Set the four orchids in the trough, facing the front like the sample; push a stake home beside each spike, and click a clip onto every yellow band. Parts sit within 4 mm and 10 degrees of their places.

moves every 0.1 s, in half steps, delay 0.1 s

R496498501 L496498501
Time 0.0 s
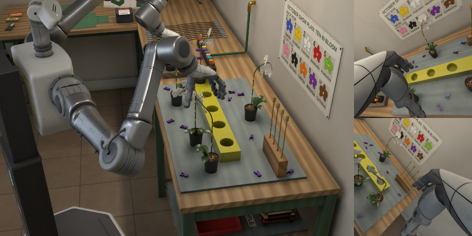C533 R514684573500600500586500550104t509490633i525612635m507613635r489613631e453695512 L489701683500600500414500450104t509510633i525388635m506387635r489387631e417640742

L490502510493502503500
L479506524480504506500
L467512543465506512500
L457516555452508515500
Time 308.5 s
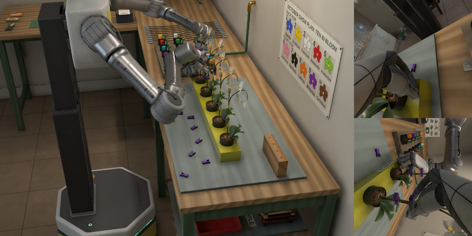C533 R528740733568571518475500597000t519543621i518566623m507549568r489547560e484719618 L513773779514598485578499563000t519454620i520445621m507451568r489453560e461702849

R494504500t503523490i505478488 Lt503473487
R481502497500500500500t503525488i505475486e485514498 Lt503473487
R472502495t503527486i505474485 Lt503473487
R476500496t503527485 Lt503473487
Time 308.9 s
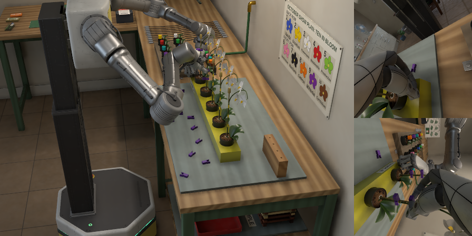C533 R525740733568571518475500597000t518543621i519566623m507549568r489547560e483720617 L513773779513598484578499563000t519454620i520445621m507451568r489453560e461702849

R485498500t503523488i504478488m500500499 Lt503473487
R494500502t502519491i502482491 Lt503473486
Rt502514494i502487495r500500499 Lt503473486
Rt502513495i502489496 Lt503473487
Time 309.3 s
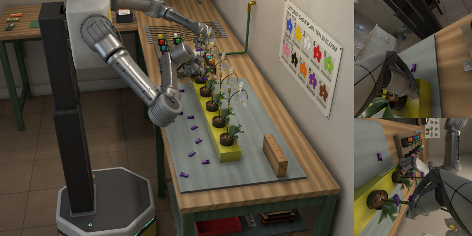C533 R523740732568571518475500597000t518543622i518566623m507549567r489547560e481722617 L513773779514598484578499563000t519454620i520445621m507451568r489453560e461702849

Rt501507497i501493497r499500500 Lt503473487
Rt500501499i500499499r500500501 Lt503473487
R500500500t500499500i500500499 Lt503473486
Lt503473486
Rt500499500i500500499 Lt503473487
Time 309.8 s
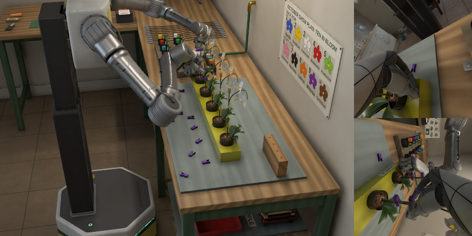C533 R523740732568571518475500597001t518541622i518567624m507549567r489547560e481722617 L513773779514598484578499563000t519454620i520445621m507451568r489453560e461702849

Lt503473487
Rt499496500i499504500 Lt503473487
Rt498489500i499507500m500499506r500498504 Lt503473487
Rm500498508r500497507 Lt503473487
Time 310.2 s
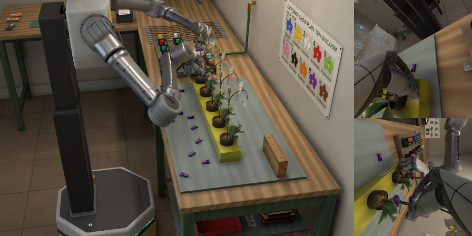C533 R523740732568571518475500597007t517536622i518571624m507548568r489547561e481722617 L513773779514598485578499563000t519454620i520445621m507451568r489453560e461702849

Rt499493500i500502500m500498508r500497507 Lt503473486
Rt500498500i500498500m500500506r500499506 Lt503473486
Rm500500505r500499504 Lt503473487
R490496501r500500503 Lt503473487
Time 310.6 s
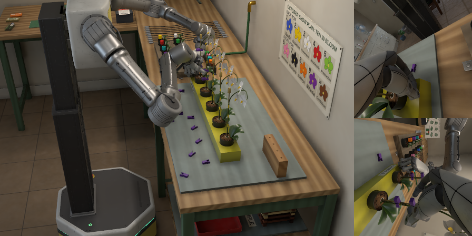C533 R523740732568571518475500597014t516530622i518573623m507547577r489544569e481722617 L513773779514598485578499563000t519454620i520445621m507451568r489453560e461702849

R470490498m500500502 Lt503473487
R454494491r500500501 Lt503473487
R447512481499502498500 Lt503473487
R442542470501502498500 Lt503473486
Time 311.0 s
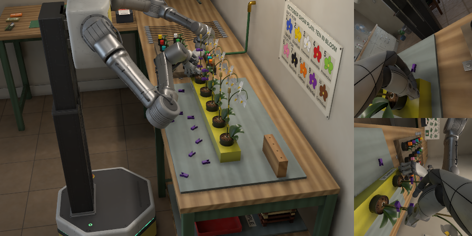C533 R516739731569571518475500597013t516530622i518572623m507547580r489543571e479723616 L513773779514598484578499563000t519454620i520445621m507451568r489453560e461702849

R436574455501502498500 Lt503473486
R436594445501504496500 Lt503473487
R437604440499508496500 Lt503473487
R441604441498512499500 Lt503473487
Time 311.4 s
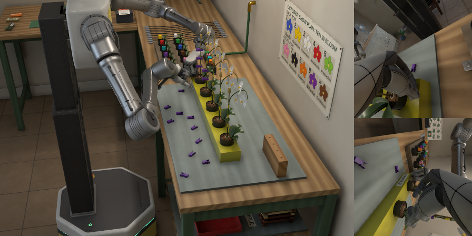C533 R502757719571569516479499598013t516530622i518572623m507547580r489543571e452734605 L513773779514598485578499563000t519454620i520445621m507451568r489453560e461702849

R450598445497516503500 Lt503473486
R462586456497518505500 Lt503473486
R476568473499512504500 Lt503473486
R491544488499506502500 Lt503473487
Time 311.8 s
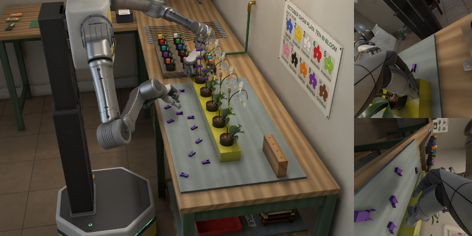C533 R494774710571570508488500599013t516530622i518572623m507547580r489543571e433738602 L513773779514598485578499563000t519454620i520445621m507451568r489453560e461702849

R499520496 Lt503473487
Lt503473487
R499500502 Lt503473487
Lt503473487
R501504502 Lt503473487
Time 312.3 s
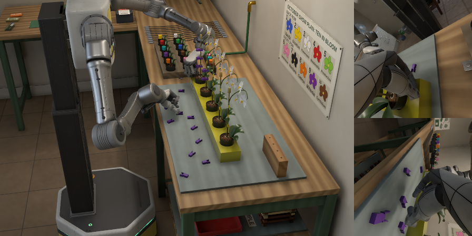C533 R493778709570571507490501599013t516530622i518572623m507547580r489543571e428740602 L513773779514598485578499563000t519454620i520445621m507451568r489453560e461702849

R501512502500498500500 Lt503473486
R501522502502496499500 Lt503473486
R501526502 Lt503473487
R501524502500498500500 Lt503473487
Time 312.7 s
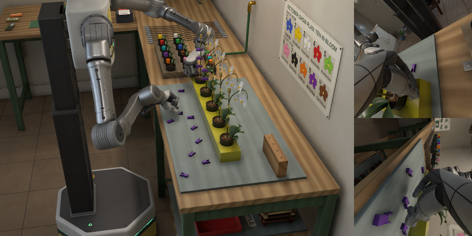C533 R493781709570571508488500599013t516530622i518572623m507547580r489543571e428740602 L513773779514598485578499563000t519454620i520445621m507451568r489453560e461702849

R501518502 Lt503473487
R500510500 Lt503473487
Lt503473487
Lt503473486
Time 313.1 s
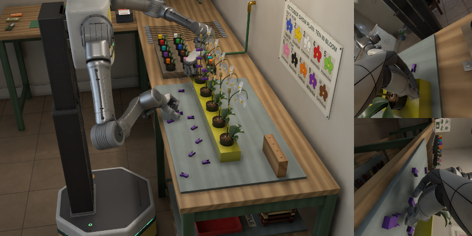C533 R493784709570571509488500599013t516530622i518572623m507547580r489543571e427740603 L513773779514598485578499563000t519454620i520445621m507451568r489453560e461702849

Lt503473486
Lt503473487
Rt500503500i500497500 Lt503473487
Rt501504500i501496500 Lt503473487
Rt501504500 Lt503473487
Rt501504500i501495500 Lt503473487
Rt501504500 Lt503473487
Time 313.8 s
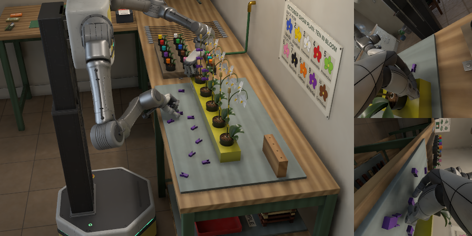C533 R493784709570571509488499599009t517534622i518571624m507547580r489543571e427740603 L513773779514598484578499563000t519454620i520445621m507451568r489453560e461702849

Rt501504500i501495500 Lt503473486
Rt501504501i501494500 Lt503473486
Rt501504500 Lt503473487
Rt501505500i501493499 Lt503473487
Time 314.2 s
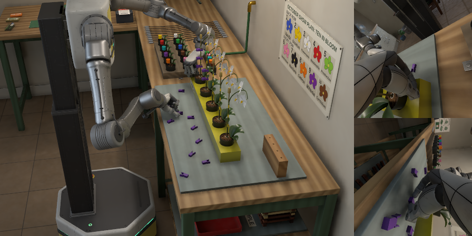C533 R493784709570571509487499599004t518538622i518570624m507547580r489543571e427740603 L513773779514598484578499563000t519454620i520445621m507451568r489453560e461702849

Rt501505500i501493499 Lt503473487
Rt501505500i501493499 Lt503473486
Rt500504498i501493497 Lt503473486
Rt501514493i503483491m500500498r500500498 Lt503473487
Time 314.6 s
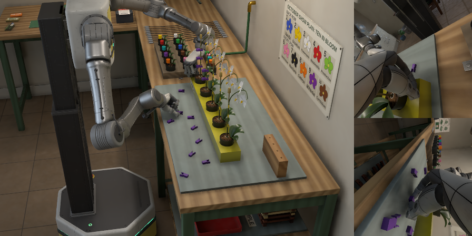C533 R493784709570571509487499599000t518542623i518569625m507547580r489543571e427740602 L513773779514598484578499563000t519454620i520445621m507451568r489453560e461702849

Rt503523487i506474484m500500496r500500497 Lt503473487
R500498500t503526486i506472483r500500497 Lt503473487
R498482501t503526486i505474485m500500497r500500497 Lt503473487
R503458503t503525487i505477487m500500497r500500497 Lt503473487
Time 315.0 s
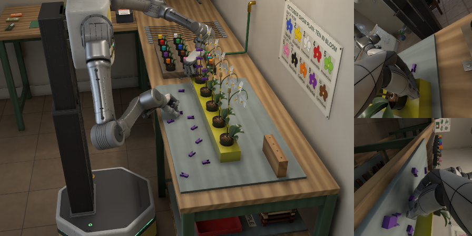C533 R493784709570571509488500599000t518543621i519565622m507547576r489543568e427740602 L513773779514598485578499563000t519454620i520445621m507451568r489453560e461702849

R509436510t502521490i503482491m500500497r500500497 Lt503473487
R523418525502498499500t502515494i502487495m500500497r500501497 Lt503473486
R542410543t501513495i502490496m500500497r500501497 Lt503473487
R558406553500498500500t501513495m500500497r500501497 Lt503473487
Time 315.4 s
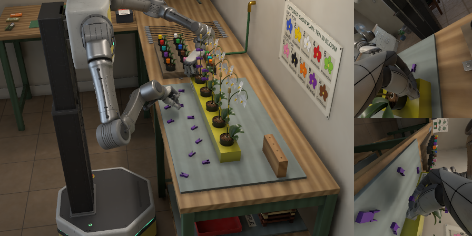C533 R496772711570571510487499599000t518542622i519565623m507547573r489544565e435738602 L513773779514598485578499563000t519454620i520445621m507451568r489453560e461702849

R559402557498496501500t501513494m500500497r500501497 Lt503473487
R554398554498496501500t501513494m500501497 Lt503473487
R549394551 Lt503473487
R544396548t501513495m500502499r500502499 Lt503473487
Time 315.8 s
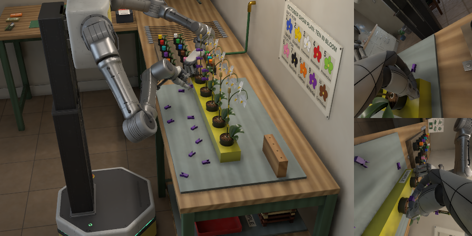C533 R509749723570571511485500599000t518542622i519566623m507548568r489545561e466733614 L513773779514598485578499563000t519454620i520445621m507451568r489453560e461702849

R540404543 Lt503473487
R536424534 Lt503473487
R531448525 Lt503473487
R523472515 Lt503473487
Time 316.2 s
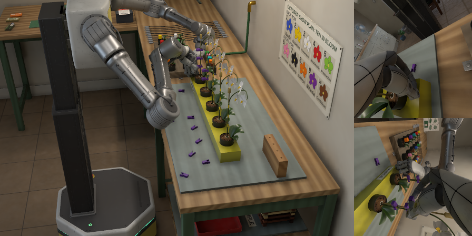C533 R516732731570571511485500599000t518542622i519566623m507549568r489547560e480726621 L513773779514598485578499563000t519454620i520445621m507451568r489453560e461702849

Lt503473487
R502498501 Lt503473487
Lt503473487
Lt503473486
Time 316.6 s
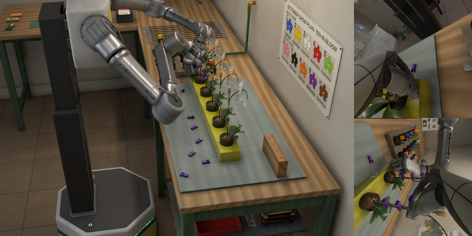C533 R519729733570571511485500599000t518542622i519566623m507549568r489547560e484723623 L513773779514598485578499563000t519454620i520445621m507451568r489453560e461702849

R504500499502496499500 Lt503473486
R515500496504488499500 Lt503473487
R526500495504486501500 Lt503473487
R531498500t502514493i502487495 Lt503473487
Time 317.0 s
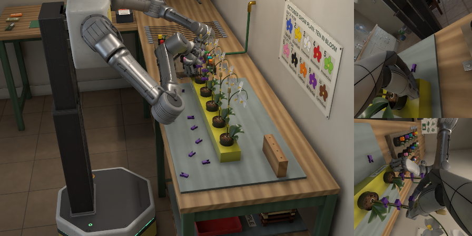C533 R522729732569571517478498598000t518542622i519566623m507549568r489547560e484720619 L513773779514598485578499563000t519454620i520445621m507451568r489453560e461702849

R530498504t502513494i501489496 Lt503473487
R527500507t502513494 Lt503473487
R524502506t502513494 Lt503473487
R524504506t502514494i502487495 Lt503473486
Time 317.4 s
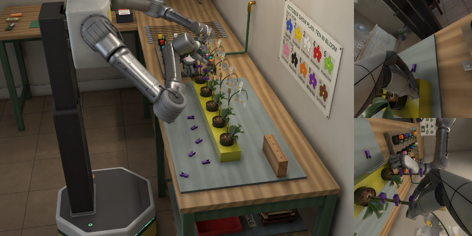C533 R527728733569571518478497597000t518543622i518566624m507549568r489547560e486718619 L513773779514598484578499563000t519454620i520445621m507451568r489453560e461702849

R520506505t503517492i503484493 Lt503473486
R516504504t503518492i504481491 Lt503473486
R504502501499500498500t503521491i505478488 Lt503473487
R489500499t503523489i504476486 Lt503473487
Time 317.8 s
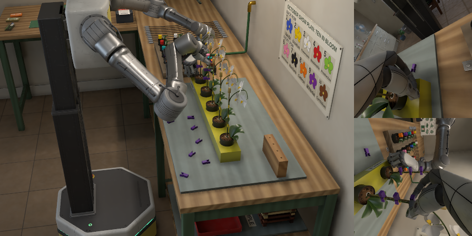C533 R529729733569570518477497597000t519544620i519567624m507549568r489547560e486717619 L513773779514598485578499563000t519454620i520445621m507451567r489453560e461702849

R474500497t504525487i505473484 Lt503473487
R464500495t503524488i505475486 Lt503473487
R467498494t503519491i504480489m500500499r500500499 Lt503473487
R481498497t502514494i503485493m500500498 Lt503473487
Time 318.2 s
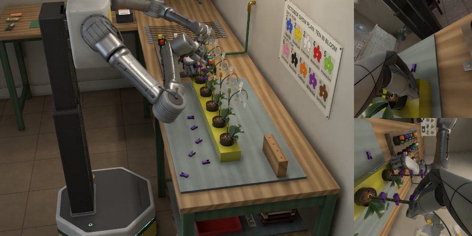C533 R523729732569570518477498597000t519544621i519567624m507549568r489547560e484719618 L513773779514598485578499563000t519454620i520445621m507451567r489453560e461702849

Rt502511495i502488494m500500499 Lt503473486
R499498502i501487494 Lt503473486
Rm500500501r500500501 Lt503473487
Rt501506498i500493497 Lt503473487
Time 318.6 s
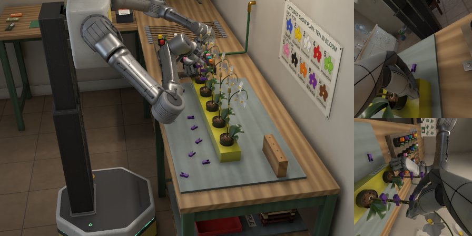C533 R523729732569570518477498597000t519543621i519567624m507549566r489547559e484719618 L513773779514598485578499563000t519454620i520445621m507451568r489453560e461702849

Rt500501500i500499500m500500499r500500499 Lt503473487
R498500501t500499500i501500500m500500499r500500499 Lt503473487
Ri501501500 Lt503473487
Lt503473487
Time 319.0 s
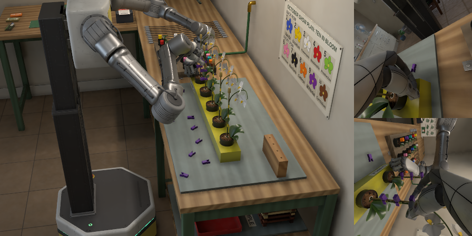C533 R522729732569570518477498597001t518541622i519568625m507549566r489547559e484719618 L513773779514598485578499563000t519454620i520445621m507451568r489453560e461702849

Rt500499499i500501499 Lt503473487
Rt499495500i499504499m500500501r500500501 Lt503473487
Rt498488500i499507499m500499506r500498505 Lt503473487
Rt498490501i499504500r500497508 Lt503473487
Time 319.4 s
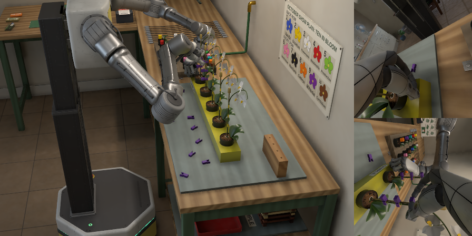C533 R522729732569570518477498597005t518539621i519571624m507549567r489547559e484719618 L513773779514598485578499563000t519454620i520445621m507451567r489453560e461702849

Ri499501500m500498508r500499507 Lt503473487
R494498500i500497500m500499508r500499506 Lt503473487
R481494499r500499505 Lt503473487
R474492496i500498500m499500504 Lt503473487
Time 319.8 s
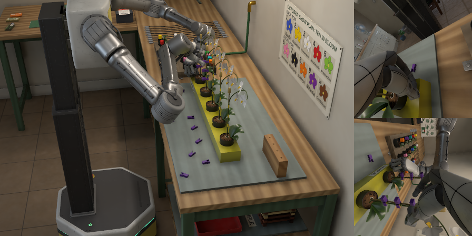C533 R522728732569570518477498597013t516530622i518573624m507547577r489544568e484719618 L513773779514598485578499563000t519454620i520445621m507451568r489453560e461702849

R474492496e491512498 Lt503473487
R479504491502500499500m500500501e481514491 Lt503473487
R485524481504498499500m500500501e464518474 Lt503473487
R489552466506496498500 Lt503473487
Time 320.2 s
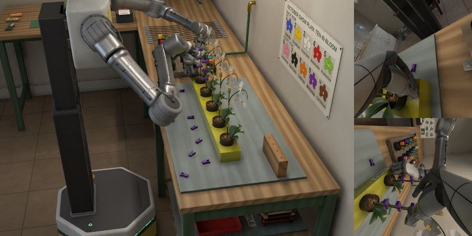C533 R517728730569570519477497597013t516530622i518572624m507547579r489543571e481721617 L513773779514598484578499563000t519454620i520445621m507451568r489453560e461702849

R491580449508496498500 Lt503473487
R487598437507496496500 Lt503473487
R482604432 Lt503473487
R475604430497506497500 Lt503473487
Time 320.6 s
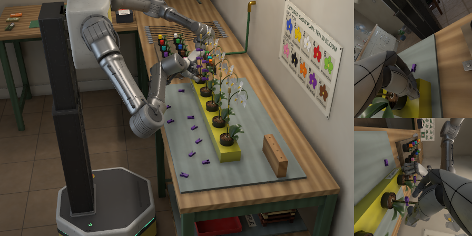C533 R514745719570568524474492596013t516530622i518572624m507547580r489543571e464726605 L513773779514598485578499563000t519454620i520445621m507451568r489453560e461702849

R469602430491518498500 Lt503473486
R469598436488522501500 Lt503473487
R475592447491520504500 Lt503473487
R483580461493516506500 Lt503473487
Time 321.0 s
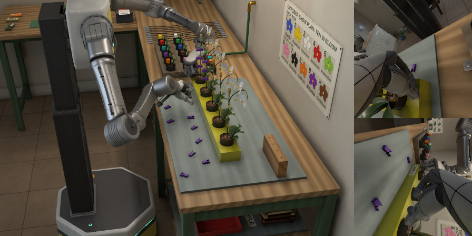C533 R508766705572569512485498599013t516530622i518572624m507547580r489543571e441732597 L513773779514598485578499563000t519454620i520445621m507451567r489453560e461702849

R491564475495510503500 Lt503473487
R496542491 Lt503473487
R499520498498502501500 Lt503473487
Lt503473487
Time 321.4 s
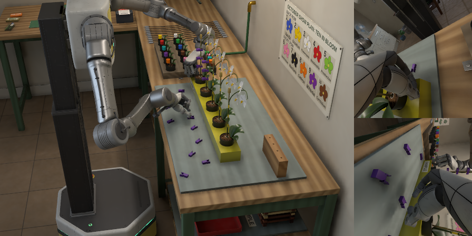C533 R507779700571570506491500600013t516530622i518572624m507547580r489543571e431736598 L513773779514598485578499563000t519454620i520445621m507451567r489453560e461702849

R501498502 Lt503473487
Lt503473487
Lt503473487
Lt503473487
R501498502 Lt503473487
R501496502 Lt503473487
Lt503473487
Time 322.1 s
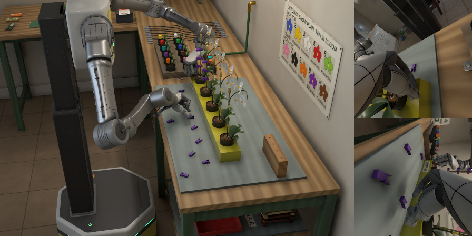C533 R507778700571571506491500600013t516530622i518572624m507547580r489543571e431736598 L513773779514598485578499563000t519454620i520445621m507451567r489453560e461702849

Lt503473487
Lt503473487
R499502502 Lt503473487
R498510501500498500500 Lt503473487
R500520500500496500500 Lt503473487
R500526500 Lt503473487
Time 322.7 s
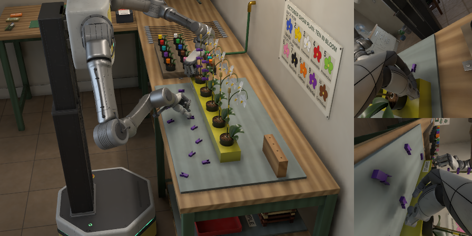C533 R507779700571571506491500600013t516530622i518572624m507547580r489543571e431736598 L513773779514598485578499563000t519454620i520445621m507451567r489453560e461702849

R500526500501496502500 Lt503473487
R498522501 Lt503473487
R498514501 Lt503473486
Lt503473487
